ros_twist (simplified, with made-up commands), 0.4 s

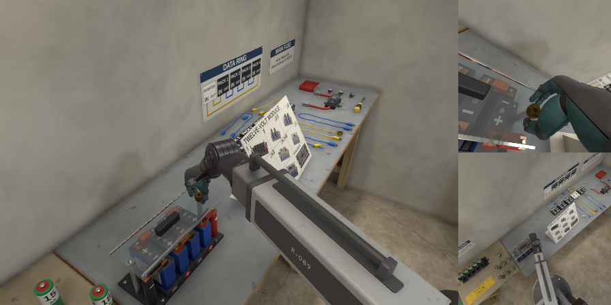R 637 -237 151, -2 -1 -100, 96 -28 -2, 34, tips 15 23 122, 24 71 123, 6 72 123, -8 29 74, -18 32 66. Base. Camera 177 283 762, 46 -70 -55, -83 -55 0

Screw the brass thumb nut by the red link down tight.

twist: {linear: {x: -0.006, y: 0.000, z: -0.001}, angular: {x: 0.01, y: -0.01, z: 2.17}}
gripper: {position: 0.033}
thumb: {thumb_x: 0.000, thumb_y: 0.000, thumb_z: 0.000}
index: {index_x: 0.000, index_y: 0.000, index_z: 0.000}
middle: {middle_x: 0.000, middle_y: 0.000, middle_z: 0.000}
ring: {ring_x: 0.000, ring_y: 0.002, ring_z: 0.007}
little: {little_x: -0.001, little_y: 0.002, little_z: 0.012}
cmd_vel: {linear: {x: 0.000, y: 0.000}, angular: {z: 0.000}}
